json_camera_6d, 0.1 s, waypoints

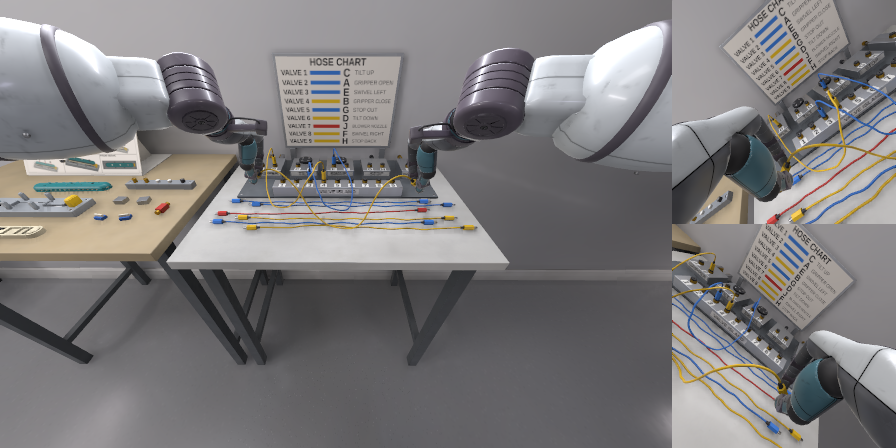R 200 -100 545, 10 68 73, -11 -72 69, 0, tips 21 45 152, 26 72 154, 9 56 79. L -211 -129 585, -9 67 74, -5 74 -68, 0, tips 20 -44 152, 25 -71 154, 9 -55 79. Base. Head 0 40. Camera 1272, 0 -77 -64
{"right": {"position": [0.200, -0.100, 0.545], "rotation": [-0.989, 0.146, -0.003, -0.108, -0.719, 0.687], "gripper": 0.000, "thumb": [0.021, 0.045, 0.152], "index": [0.026, 0.072, 0.154], "middle": [0.009, 0.056, 0.079]}, "left": {"position": [-0.211, -0.129, 0.585], "rotation": [0.995, 0.094, 0.033, -0.047, 0.735, -0.676], "gripper": 0.000, "thumb": [0.020, -0.044, 0.152], "index": [0.025, -0.071, 0.154], "middle": [0.009, -0.055, 0.079]}, "base": [0.000, 0.000, 0.000], "head": [-0.001, 0.698]}

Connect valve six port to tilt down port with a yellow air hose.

{"right": {"position": [0.188, -0.121, 0.550], "rotation": [-0.992, 0.086, -0.091, -0.125, -0.710, 0.693], "gripper": 0.000, "thumb": [0.027, 0.065, 0.145], "index": [0.028, 0.053, 0.147], "middle": [0.009, 0.056, 0.079]}, "left": {"position": [-0.202, -0.154, 0.596], "rotation": [0.998, 0.034, -0.049, -0.058, 0.731, -0.680], "gripper": 0.000, "thumb": [0.027, -0.065, 0.145], "index": [0.027, -0.052, 0.147], "middle": [0.009, -0.055, 0.080]}, "base": [0.000, 0.000, 0.000], "head": [-0.007, 0.698]}
